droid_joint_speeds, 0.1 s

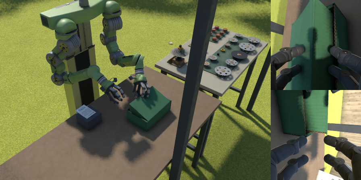R joints -18 -45 31 134 0 -69 37, 457 -150 923, 90 0 -44, 44 0 90, 26, tips 18 -21 147, 18 21 146, -18 22 147, -18 -21 147. L joints -16 -28 63 86 48 -91 35, 534 -25 903, 55 -52 -65, -76 -1 -65, 41, tips 19 30 145, 18 -27 146, -18 -32 146, -18 30 146. Torso joints 616. Base. Camera 1311 -1050 2002, -49 60 -63, 77 64 1

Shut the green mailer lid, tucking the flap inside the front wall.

[0.02, 0.00, 0.03, 0.01, 0.04, -0.05, -0.02, 0.79, 0.000, 0.000, 0.000, 0.000, 0.000, 0.000, 0.000, 0.000, 0.000, 0.000, 0.000, 0.000, 0.01, 0.18, 0.10, -0.11, 0.29, -0.59, 0.55, 0.59, 0.000, 0.000, 0.000, 0.000, 0.000, 0.000, 0.000, -0.016, 0.003, 0.000, 0.011, 0.003, -0.016, 0.000, 0.000, 0.00]
